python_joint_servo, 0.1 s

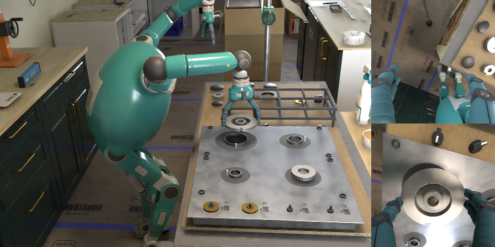R joints 89 137 -66 107 118 -88 2, 302 -558 139, 0 0 -100, 100 -9 0, 114, tips 0 -66 146, 12 65 147, -12 66 147. L joints 121 78 -54 104 -66 115 -29, 445 241 231, 0 1 -100, 0 -100 -1, 126, tips 0 75 145, 12 -74 147, -12 -74 147. Torso joints 386. Base. Camera -250 -1897 868, 22 86 -45, 96 -27 -5
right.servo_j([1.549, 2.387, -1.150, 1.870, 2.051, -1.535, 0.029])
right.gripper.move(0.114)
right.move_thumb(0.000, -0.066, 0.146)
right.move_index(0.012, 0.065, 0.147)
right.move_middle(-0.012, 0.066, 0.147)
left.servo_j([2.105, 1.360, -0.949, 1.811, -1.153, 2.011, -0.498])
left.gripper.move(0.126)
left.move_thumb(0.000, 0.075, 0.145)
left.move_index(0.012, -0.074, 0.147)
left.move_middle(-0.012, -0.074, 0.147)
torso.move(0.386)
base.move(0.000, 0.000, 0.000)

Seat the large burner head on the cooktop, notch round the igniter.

right.servo_j([1.548, 2.386, -1.146, 1.869, 2.051, -1.539, 0.031])
right.gripper.move(0.100)
right.move_thumb(0.000, -0.042, 0.149)
right.move_index(0.012, 0.046, 0.150)
right.move_middle(-0.012, 0.045, 0.150)
left.servo_j([2.104, 1.362, -0.948, 1.813, -1.153, 2.009, -0.498])
base.move(-0.001, 0.000, -0.029)
